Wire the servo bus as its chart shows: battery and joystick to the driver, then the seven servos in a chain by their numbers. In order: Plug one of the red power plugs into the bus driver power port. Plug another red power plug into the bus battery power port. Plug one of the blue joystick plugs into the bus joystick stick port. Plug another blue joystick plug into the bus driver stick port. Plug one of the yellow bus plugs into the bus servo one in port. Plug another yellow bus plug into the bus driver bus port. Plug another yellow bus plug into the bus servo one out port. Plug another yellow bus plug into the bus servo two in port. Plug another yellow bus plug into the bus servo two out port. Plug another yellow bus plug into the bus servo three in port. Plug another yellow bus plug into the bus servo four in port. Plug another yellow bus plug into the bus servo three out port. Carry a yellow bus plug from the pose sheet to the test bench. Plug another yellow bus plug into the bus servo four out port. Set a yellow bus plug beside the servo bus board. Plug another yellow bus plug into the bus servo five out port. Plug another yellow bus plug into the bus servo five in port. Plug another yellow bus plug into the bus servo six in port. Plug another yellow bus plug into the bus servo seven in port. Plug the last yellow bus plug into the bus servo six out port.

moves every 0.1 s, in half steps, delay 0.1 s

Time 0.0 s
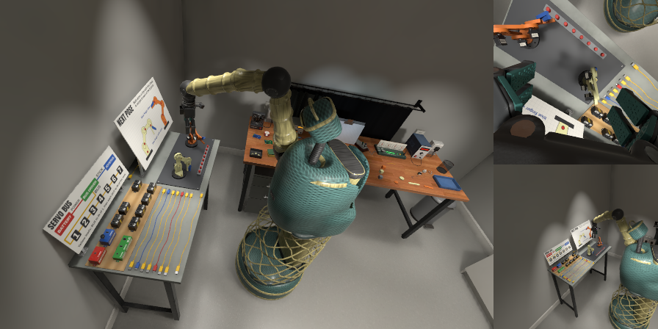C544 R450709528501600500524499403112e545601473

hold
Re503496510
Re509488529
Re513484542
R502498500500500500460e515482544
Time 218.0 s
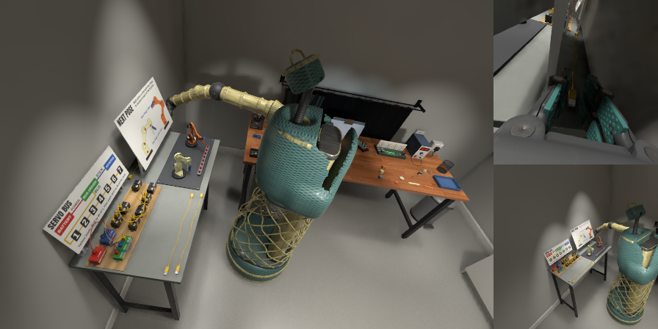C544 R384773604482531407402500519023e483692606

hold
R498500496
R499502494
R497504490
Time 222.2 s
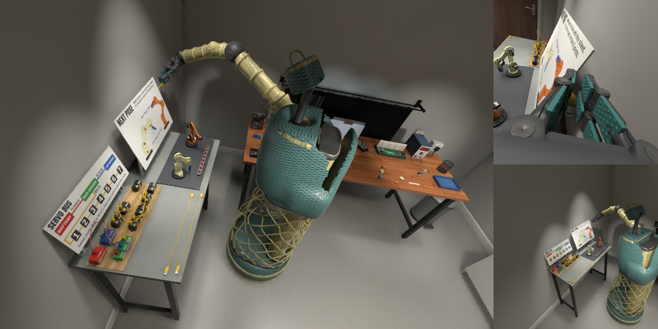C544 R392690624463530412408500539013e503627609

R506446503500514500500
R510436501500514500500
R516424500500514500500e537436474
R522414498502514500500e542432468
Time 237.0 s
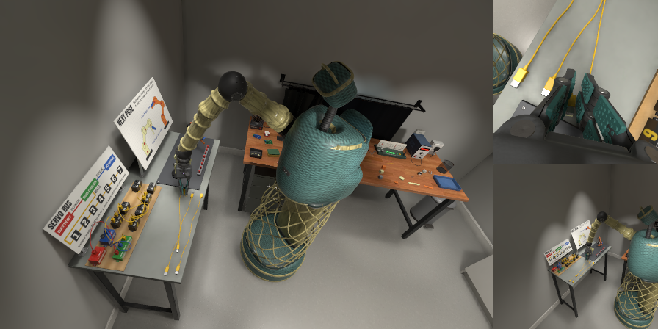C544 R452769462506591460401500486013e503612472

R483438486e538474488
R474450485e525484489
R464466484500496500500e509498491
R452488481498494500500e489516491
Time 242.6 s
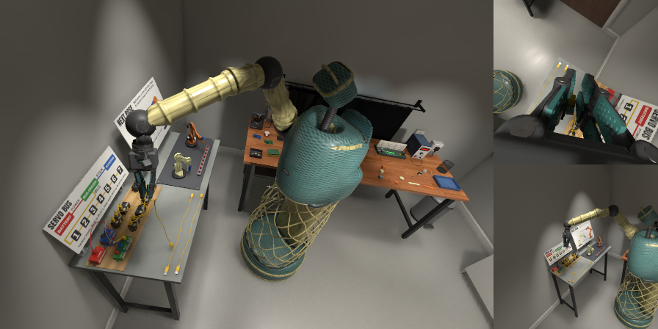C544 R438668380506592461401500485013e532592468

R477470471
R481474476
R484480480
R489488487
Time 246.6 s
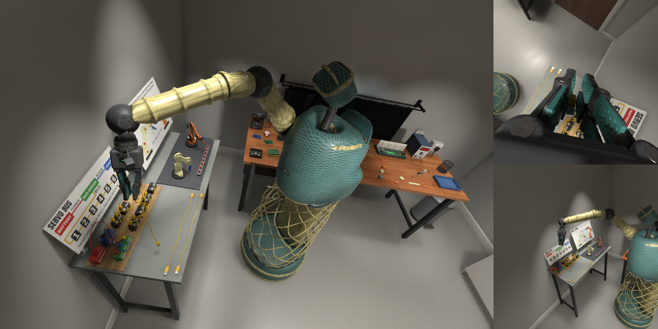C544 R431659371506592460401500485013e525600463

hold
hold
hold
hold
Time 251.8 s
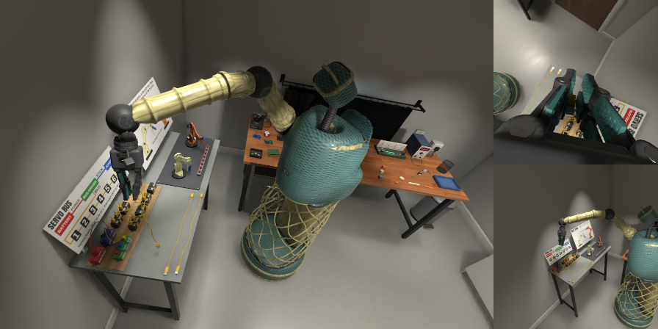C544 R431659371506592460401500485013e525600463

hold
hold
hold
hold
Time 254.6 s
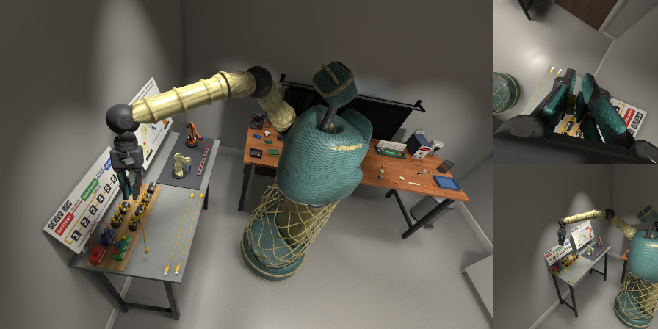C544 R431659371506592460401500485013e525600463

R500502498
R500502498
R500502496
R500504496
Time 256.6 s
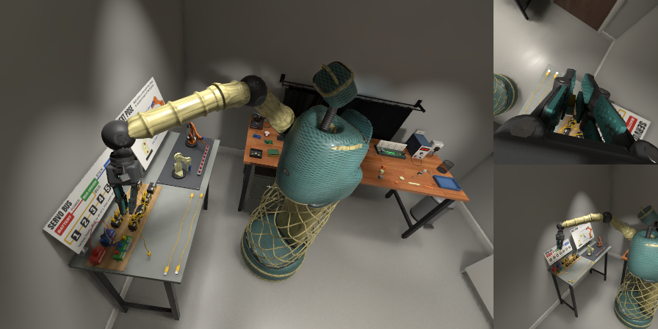C544 R429669364506592460401500485013e521607458

R493512509
R490514515
R490516521
R489518523
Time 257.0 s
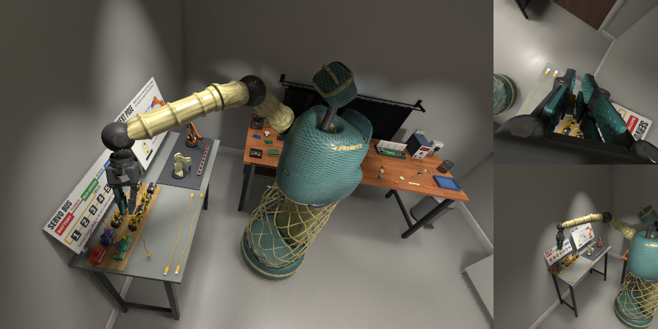C544 R427671366506592460401500485013e520607459

R489520525
R489522529500498500500
R488522537
R488520549500498500500
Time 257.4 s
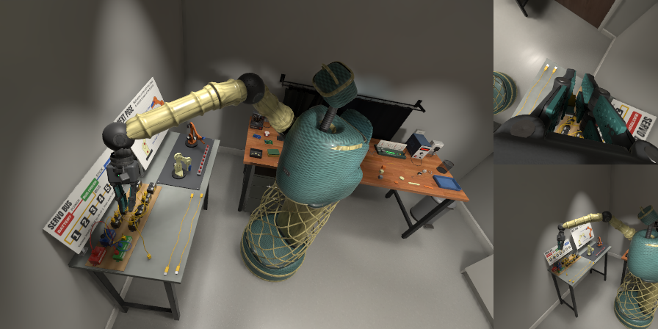C544 R425676371506591460401500484013e519606462

R489518563500498500500
R489518579502496500500
R492522592
R497526602
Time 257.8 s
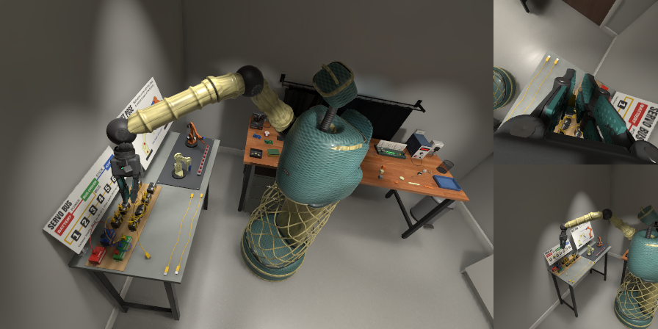C544 R422680384507591460402500482013e517601469

R504534609500498500500
R510538610500496500500
R512544608e502470555
R514554606502498498500e500476550
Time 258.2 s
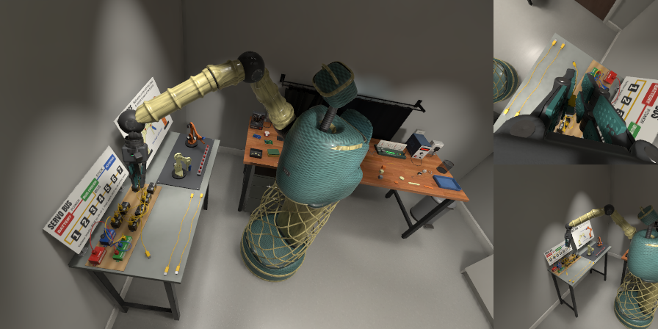C544 R423688407507591459402499481013e518593482

R517560601502496498500
R517566599
R516572594502498500500
R514578586502498500500
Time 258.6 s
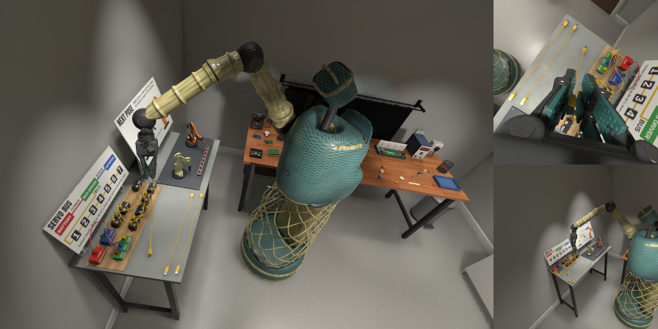C544 R426701429509591460402500479013e516589494

R513584578502496500500
R512590574
R510594572
R509598563500498500500
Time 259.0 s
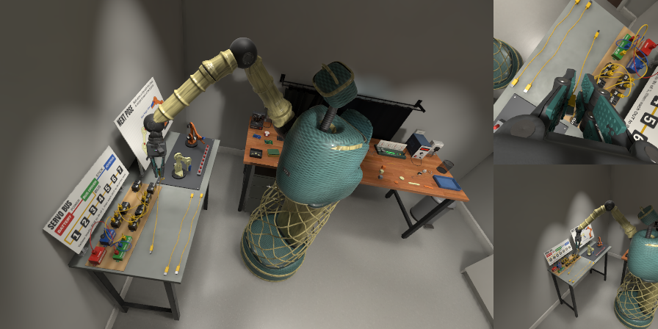C544 R429719446510591460403500476013e509590504

R508600553
R505602545
R506600539502500500500
R505596529
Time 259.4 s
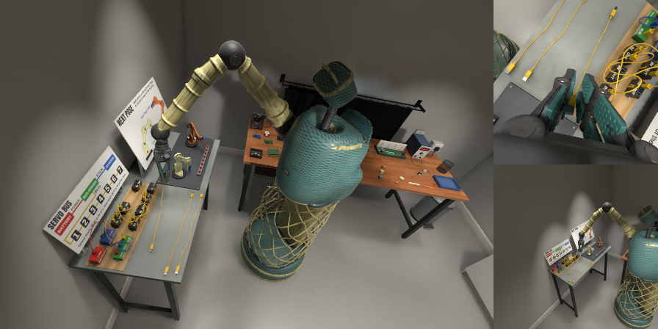C544 R430741458510591460403500475013e498598512

R504590523
R502580514
R503568510
R502558504
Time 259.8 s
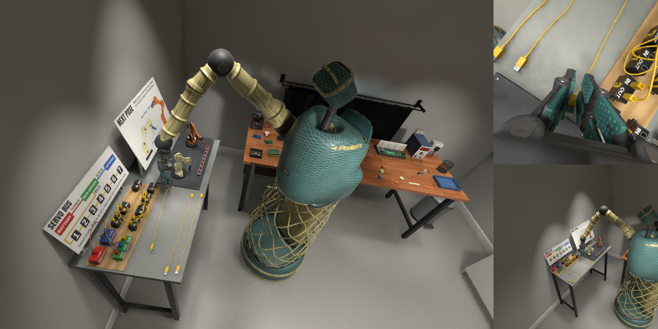C544 R430760463510591461403500475013e487609516

R502548502
R502538500
R500530500
R500518500
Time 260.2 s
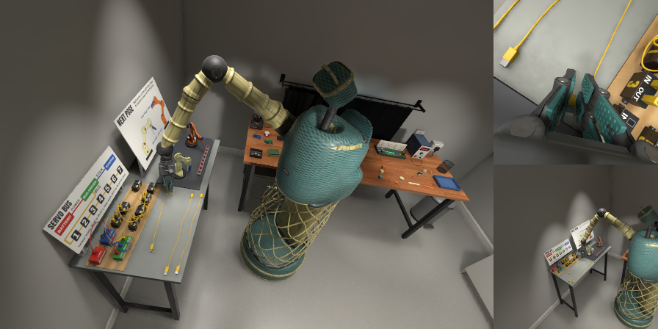C544 R431771464510591461403500475013e481617516

R502510500
R502504498
hold
hold
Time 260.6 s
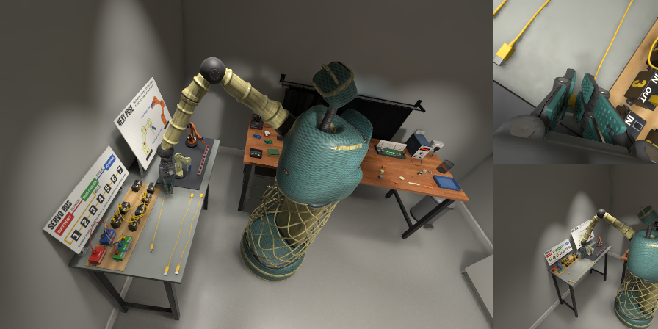C544 R431774464510591461403500475013e480619517

hold
R500502500500500500510
R500500500500500500508
hold
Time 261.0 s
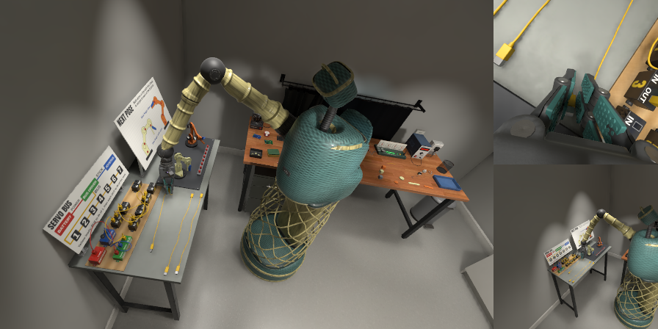C544 R431774464510591461403500475015e480619516

hold
R502492498
R500480498
R500456500
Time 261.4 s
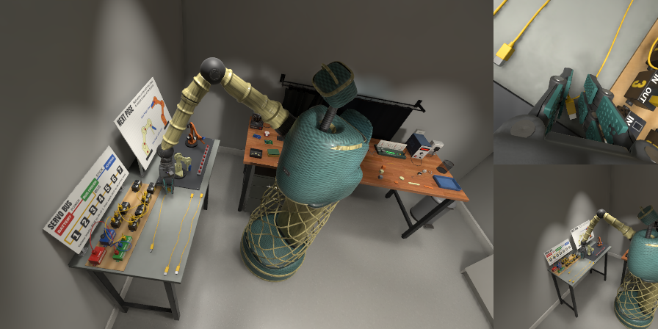C544 R431774464510591461403500475021e480619516

R502428500
R502408498498500500500
R507400495496498498500
R518414482490494497500
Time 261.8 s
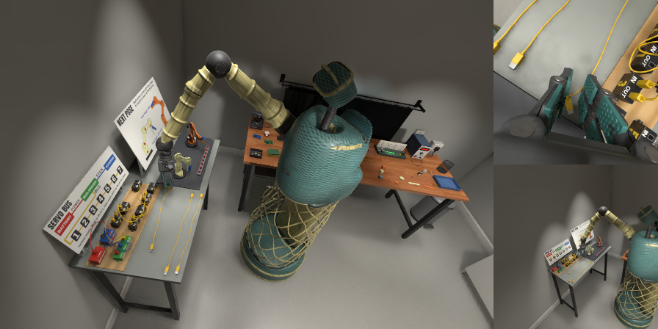C544 R431760464510591460403500476021e487609517

R534440466479490494500
R554466448467486488500
R572488434458480483500
R581498425450478480500
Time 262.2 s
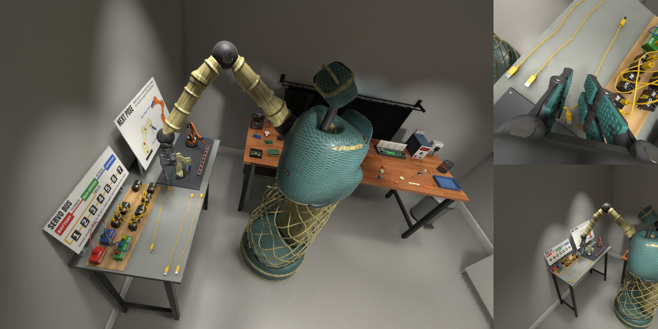C544 R438746457517584449405500469021e490604528

R583498421448478478500
R581496427452480479497
R572498436458482479500
R554498450466486482500
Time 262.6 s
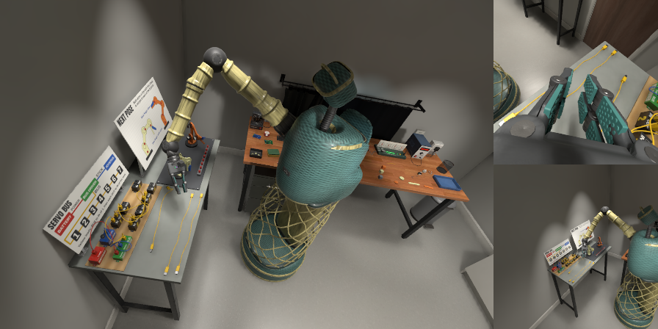C544 R455745441537559428411500454018e478621547

R532498469479492488500
R515500488489496495500
R508500497
hold
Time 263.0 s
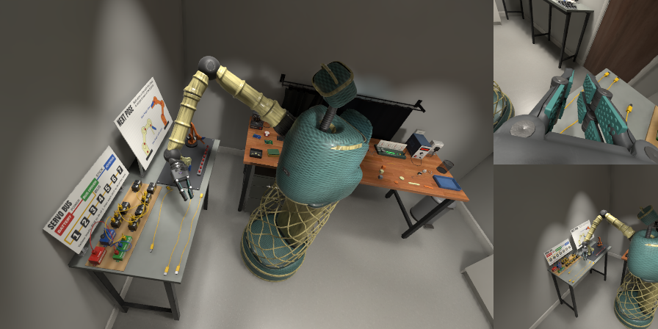C544 R463745434547543423415500448018e472632552

hold
R500500498
hold
hold
B500500506
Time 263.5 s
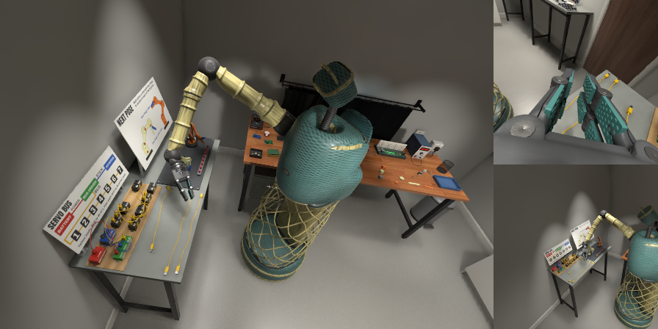C544 R463745434548542423415500448018e472633552

B500500516
B500500527
R503500494 B500500538
B500500548
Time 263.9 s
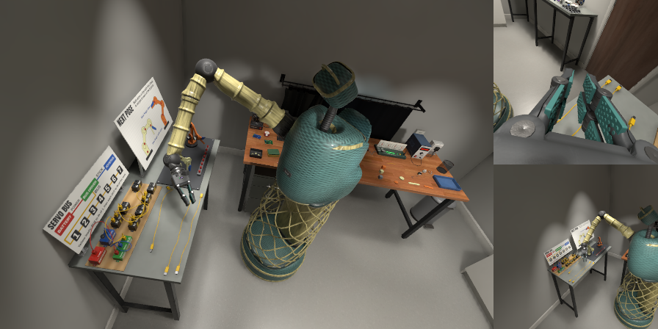C544 R467745425552542425418500443018e470633545

R502500496 B500500557
B500500565
B500500570
R502500496 B500500575
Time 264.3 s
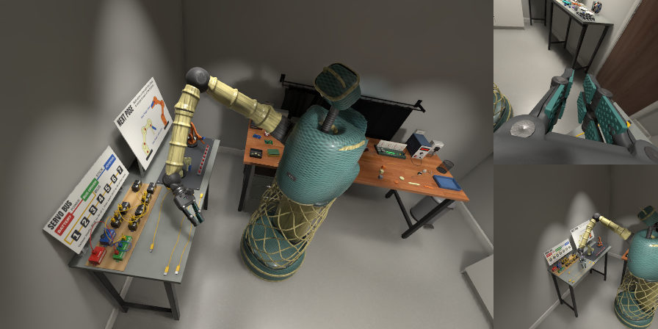C544 R482745397564542436429500429018e463633518

B500500579
B500500580
B500500579
B500500577
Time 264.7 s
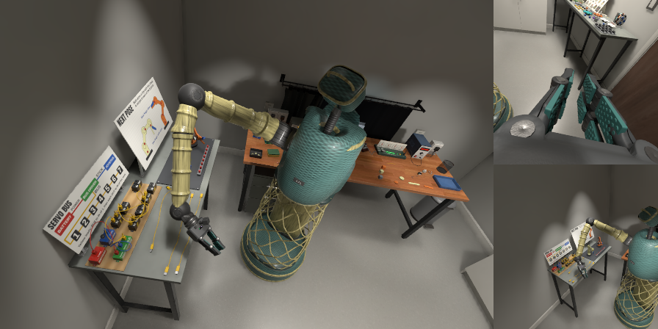C544 R509745364577542453448500415018e462633479

B500500573
B500500567
B500500560
R500498502 B500500552
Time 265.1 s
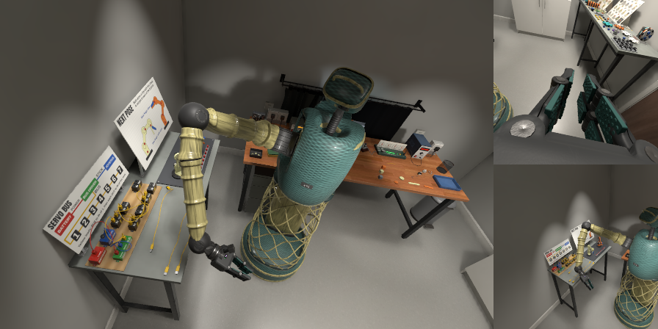C544 R539745342586542470467500406018e469633443

B500500542
R498498502 B500500532
B500500520
R498500502 B500500509
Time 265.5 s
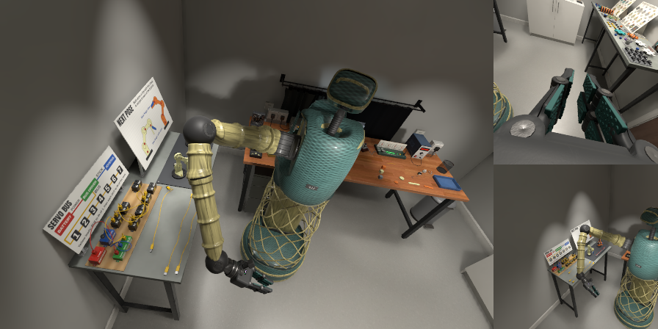C544 R557745332589542480478500402018e477633422

R498500504 B503500502
B510500500
B518500499
B526500499
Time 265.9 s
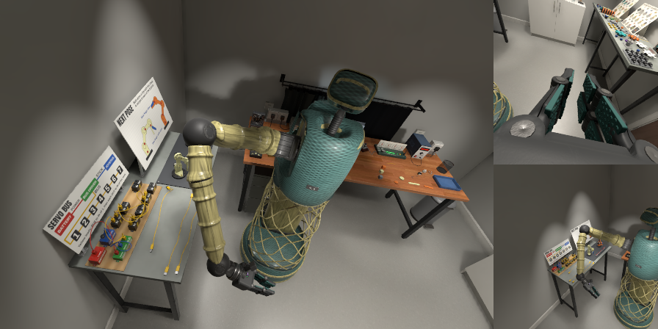C544 R557744330589542481479499402018e478633418

B533500499
B540500500
B547500500
B552500500
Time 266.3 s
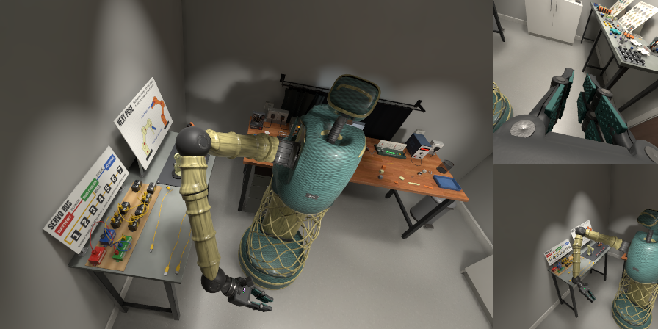C544 R553744315589542481479500402018e475633405

B557500500
B561500500
B564500501
B567500501
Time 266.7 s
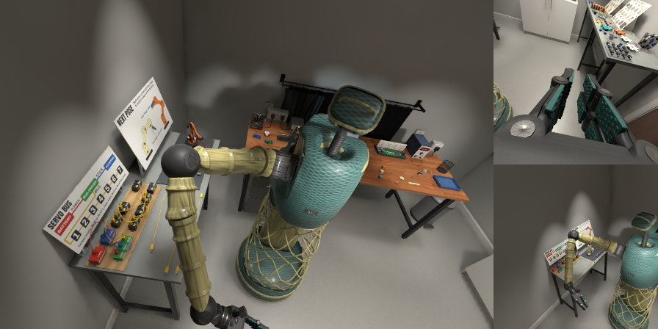C544 R547745291589542481479500402018e469633382

B568500501
B568500500
B567500500
B565500501
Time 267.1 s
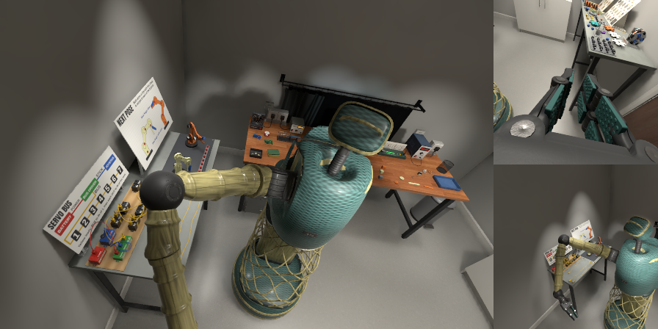C544 R541745262589542481479500402018e462633353

B563500501
B559500500
B554500500
B549500501
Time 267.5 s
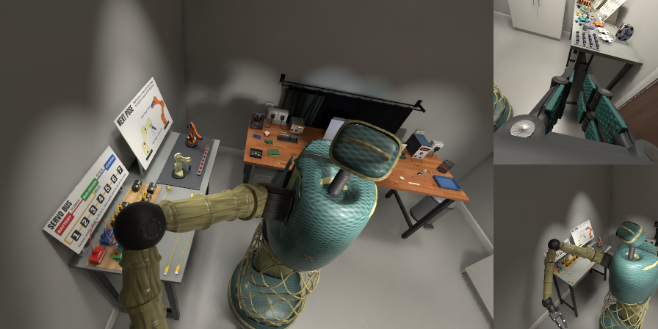C544 R534745236589542481479500402018e456633327

R502496502500500500500 B543500501
B536500500
B529500500
B522500500
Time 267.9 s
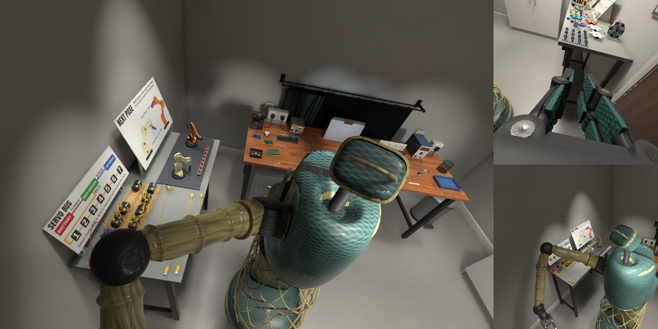C544 R530745219589542481479500402018e452633308

B513500500
B505500500
B501500496
B500500489
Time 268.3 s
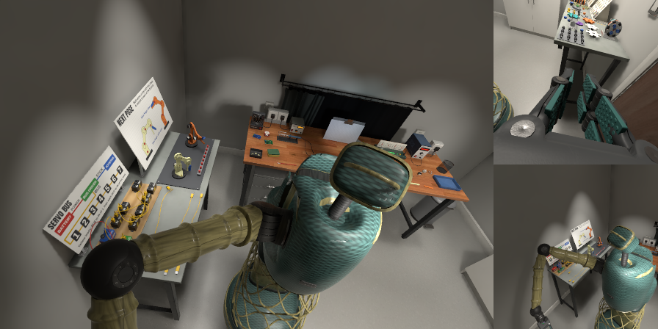C544 R529745214589542481479500402018e450633302

B500500482
B500500474
R498500502 B499500466
B499500459
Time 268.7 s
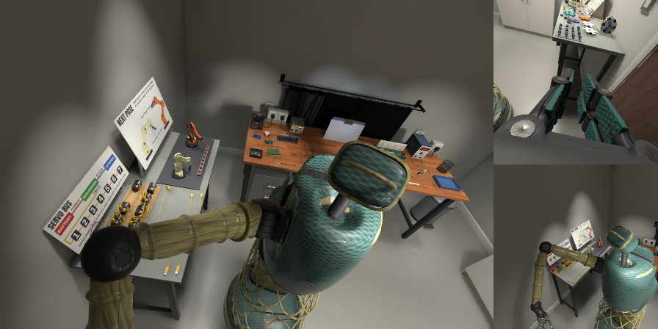C544 R519745219588542476473500404018e446633310

B500500452
B500500446
R500500500 B500500440
B500500434
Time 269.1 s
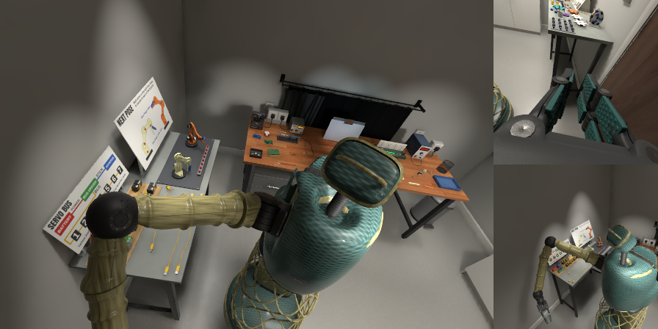C544 R497745233583542463459500409018e439633332

R500498504 B500500429
B500500426
B500500423
B500500419
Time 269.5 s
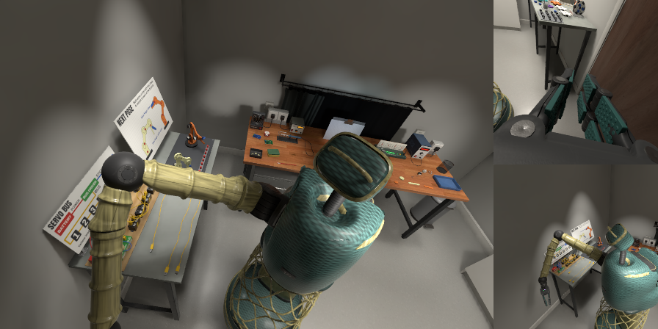C544 R468745259573542446441500419018e433633367

B500500417
B500500416
B500500415
B500500416
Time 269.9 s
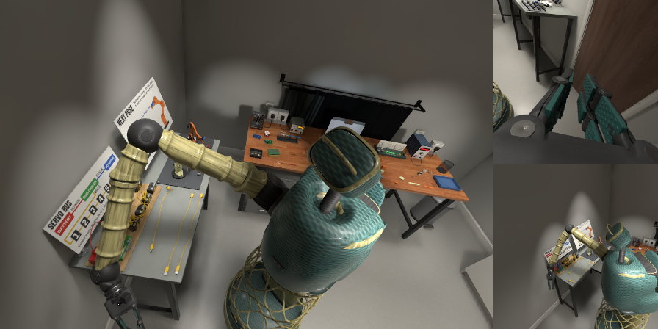C544 R443745296558542430423500437018e436633409

B500500416
B500500418
B500500421
B500500424
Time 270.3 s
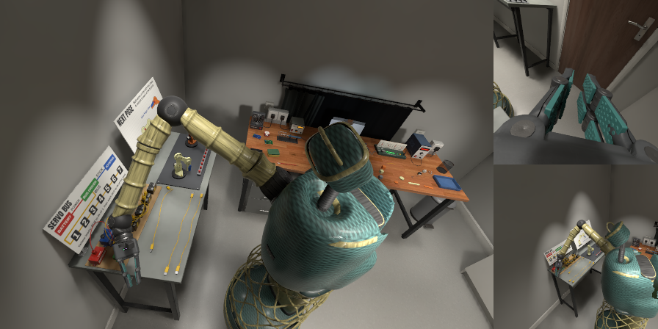C544 R429745337539542418409500458018e449633449

B500500427
B500500432
B500500437
B500500442
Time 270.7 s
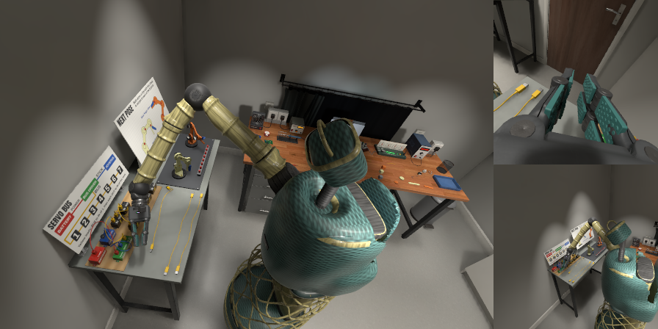C544 R424745375520542411403500478018e468633480

R500500496 B500500448
B500500455
B500500462
B500500470
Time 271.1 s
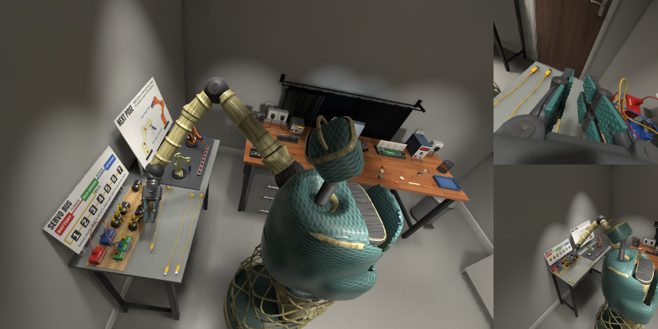C544 R426745401507542409400500493018e486633500

R500498496 B500500477
B500500485
R499500494 B500500493
hold
